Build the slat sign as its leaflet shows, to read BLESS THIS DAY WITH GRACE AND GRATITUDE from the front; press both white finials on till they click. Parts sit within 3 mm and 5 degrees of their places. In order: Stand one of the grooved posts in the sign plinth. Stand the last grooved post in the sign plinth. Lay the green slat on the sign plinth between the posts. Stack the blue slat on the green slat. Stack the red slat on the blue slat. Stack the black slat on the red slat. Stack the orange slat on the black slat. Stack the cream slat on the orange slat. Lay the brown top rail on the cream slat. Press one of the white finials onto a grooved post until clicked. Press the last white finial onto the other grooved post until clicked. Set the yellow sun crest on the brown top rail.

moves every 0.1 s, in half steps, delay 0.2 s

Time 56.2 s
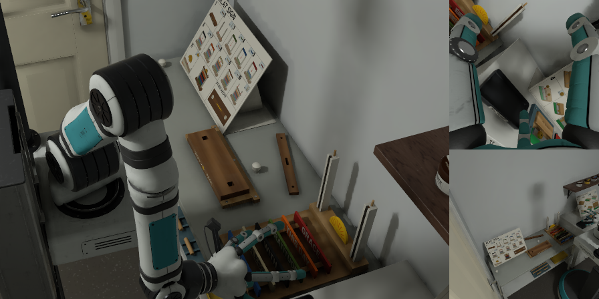C543 R531764445583534545548500412158t500410647i585472647m553573647r447573647l415472647e469642429

hold
Ri502499499l498499499
Ri510497495l490497495
Ri519494489l481494489
Ri518494489l482494489
Ri516495489l484495489
Ri512496490l488496490
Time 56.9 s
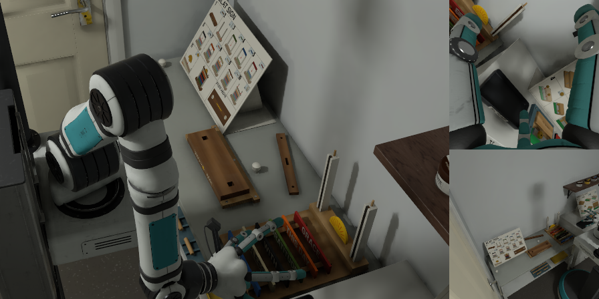C543 R531764445583534545548500412158t500410647i597468641m553573647r447573647l403468641e469642429

hold
Ri505499496l495499496
Rt500496498i501500500m499499500r501499500l499500500
Rt500502499i487504510r503496501l513504510
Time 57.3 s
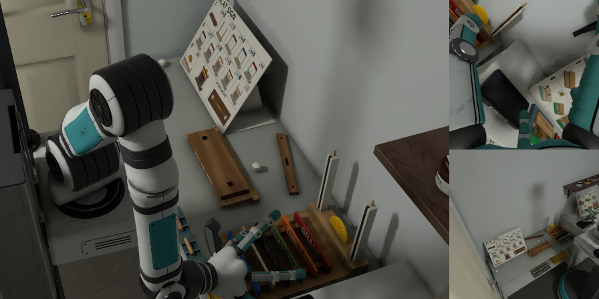C543 R531764445583534545548500412158t500410647i611464630m553573647r447573647l389464630e469642429

Rt500508503i487504510r509487505l513504510
Rt500525508i487504510m499498500r509487505l513504510
Rt500525507i486505508m499498500r509487504l513504508
Rt500525505i486505508m498498500r510487503l511504506
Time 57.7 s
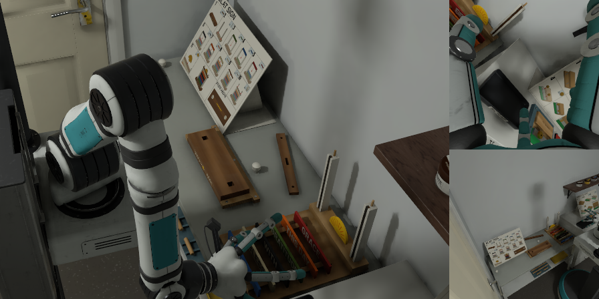C543 R531764445583534545548500412155t500414647i602467638m552572647r452566649l398467638e469642429

Rt500523502i486505507m498497500r510487502l508503504
Rt500519500i485505506m498497500r509488501l506502502
Rt500514499i485505505m498497500r507491500l506502502
Rt500509498i485505505m497496500r505493499l506502502
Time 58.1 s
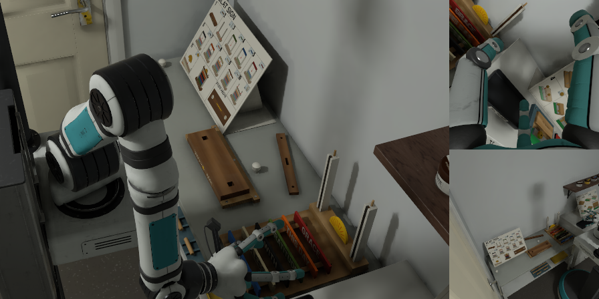C543 R531764445583534545548500412118t500445654i587472646m549568647r463551653l409471644e469642429

Rt500507498i484505504m497496500r504495499l506502502
Rt500507498i484505503m497496500r503495499l505502501
Rt500507498i484505502m497496500r503495499l505501501
Rt500507497i484505501m497496500r503496499l504501500
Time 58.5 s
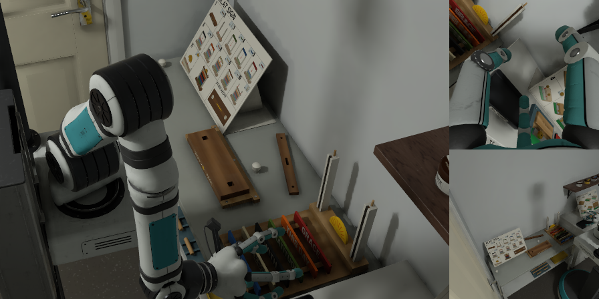C543 R531764445583534545548500412099t500458652i569478652m546563647r470542652l416473646e469642429

Rt500507496i484505500m497496499r503496498l505501500 B500503500
Rt500506496i484505499l505501500 B499510500
R499498504i485505499m499499500r502497498l505502500 B497520500
Ri488504498r502497498l505502500 B495530500
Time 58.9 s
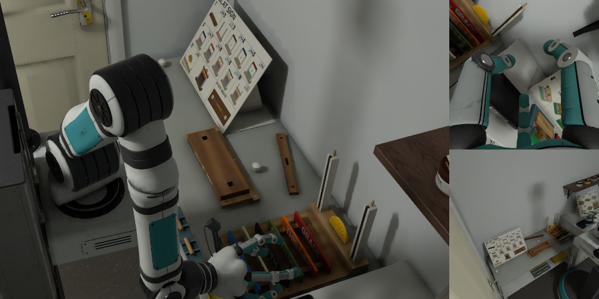C543 R531764446583534545548500412085t500467648i550484653m542558647r473537651l422475647e469642430

Ri491503498r502497498l505502500 B494539500
Ri494502498r502497498l505502500 B493546500
Ri495501498r502498498l504501500 B492551500
Ri495501497l503501500 B492555500
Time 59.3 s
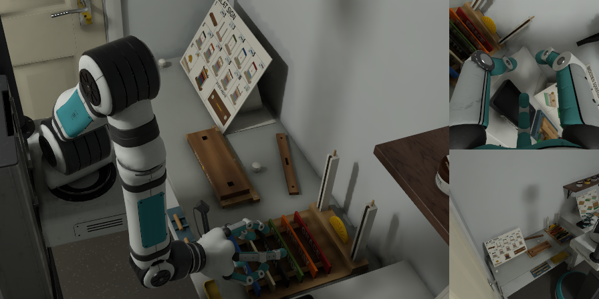C543 R524763459583534545548500412080t500470646i536488651m542558647r476533648l428477647e463642441

B492558500
Ri496501497 B492559500
B491558500
B492555500
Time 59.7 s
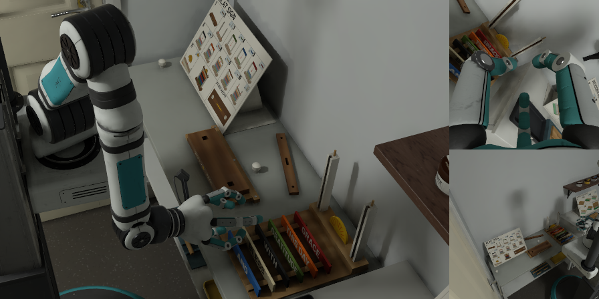C543 R512763481583534545548500412078t500470646i531490648m542558647r477532647l431478647e452642463

B493551500
R501500498 B493545500
B494538500
B496529500
